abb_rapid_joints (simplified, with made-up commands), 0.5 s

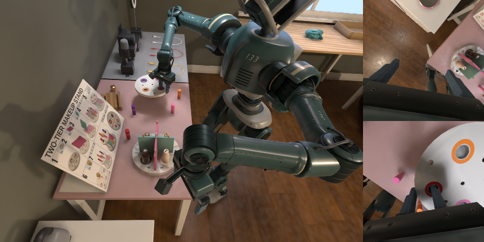R joints 78 77 -102 132 -107 76 25, 306 -295 124, -1 -1 -100, 54 -84 0, 33. L joints 107 53 -98 82 -81 97 -151, 514 338 323, 0 0 -100, 0 -100 0, 110. Torso joints 443. Base. Camera 664 507 836, -35 -57 -74, -89 45 8
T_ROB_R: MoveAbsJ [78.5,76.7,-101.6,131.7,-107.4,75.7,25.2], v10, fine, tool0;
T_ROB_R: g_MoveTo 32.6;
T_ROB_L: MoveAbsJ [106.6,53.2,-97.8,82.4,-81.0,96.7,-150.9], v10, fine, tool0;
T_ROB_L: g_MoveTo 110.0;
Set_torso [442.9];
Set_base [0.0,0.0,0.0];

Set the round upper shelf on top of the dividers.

T_ROB_R: MoveAbsJ [82.5,53.0,-95.1,123.3,-100.0,83.9,43.8], v300, fine, tool0;
T_ROB_R: g_MoveTo 0.0;
T_ROB_L: MoveAbsJ [106.6,53.3,-97.8,82.5,-81.0,96.7,-150.9], v10, fine, tool0;
Set_base [-0.1,-0.1,0.0];
